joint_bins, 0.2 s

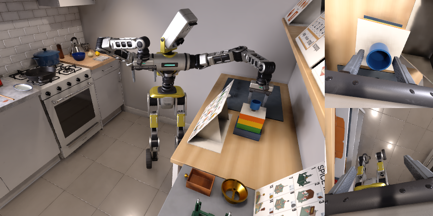R joints 137 43 -106 107 -54 97 -119, 364 -173 1185, 0 0 -100, 0 -100 0, 110. L joints -55 128 50 61 -67 91 -30, 504 459 1088, -1 0 -100, -53 -85 0, 66. Torso joints 428. Base. Camera 1391 -140 1632, -84 6 -53, 7 100 0

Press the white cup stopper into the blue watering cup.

128 128 128 128 128 128 128 255 130 129 128 126 129 131 127 152 128 128 128 128
